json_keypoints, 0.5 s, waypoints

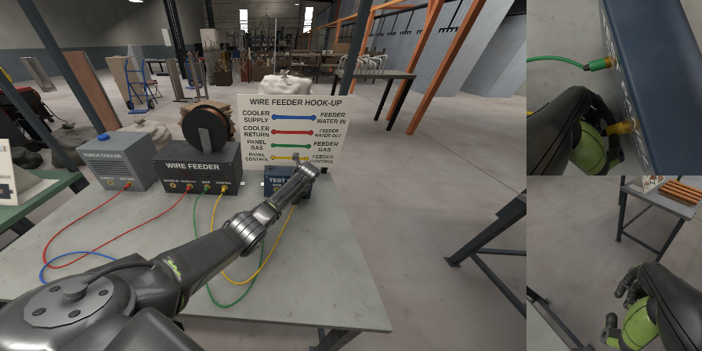R 406 -311 250, 24 44 -87, 70 -70 -16, 12, tips 17 27 106, 17 67 108, 6 43 74, -10 40 66, -21 39 60. L 686 164 45, 63 -25 -73, 38 -72 58, 3, tips 15 -34 106, 18 -58 108, 7 -45 63, -10 -43 56, -22 -42 51. Base. Camera 96 37 599, 70 37 -61, 47 -88 0
{"right": {"points": [377.5, -363.6, 354.2, 394.6, -299.5, 252.9, 417.3, -322.0, 247.7], "thumb": [17.0, 27.4, 106.4], "index": [17.4, 66.6, 107.8], "middle": [6.4, 43.0, 73.7], "ring": [-9.8, 40.2, 66.0], "little": [-21.5, 38.7, 59.7]}, "left": {"points": [609.9, 194.3, 132.4, 690.1, 155.6, 51.3, 681.5, 171.8, 38.1], "thumb": [15.4, -33.7, 106.0], "index": [18.4, -57.9, 107.6], "middle": [6.6, -44.7, 62.8], "ring": [-9.9, -42.5, 55.9], "little": [-21.9, -42.0, 51.1]}, "base": [0.0, 0.0, 0.000]}

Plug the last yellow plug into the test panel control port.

{"right": {"points": [380.8, -362.7, 353.5, 397.6, -298.7, 252.1, 420.2, -321.2, 246.8], "thumb": [17.0, 27.5, 106.4], "index": [16.9, 66.4, 107.7], "middle": [6.4, 43.1, 73.8], "ring": [-9.9, 40.6, 65.4], "little": [-21.0, 38.9, 59.8]}, "left": {"points": [595.9, 197.3, 141.9, 676.6, 152.1, 63.7, 665.4, 177.2, 44.7], "thumb": [17.5, -26.9, 107.3], "index": [17.3, -66.8, 107.8], "middle": [6.7, -43.4, 74.0], "ring": [-9.8, -40.7, 66.7], "little": [-20.9, -39.0, 59.1]}, "base": [0.6, 0.2, 0.001]}
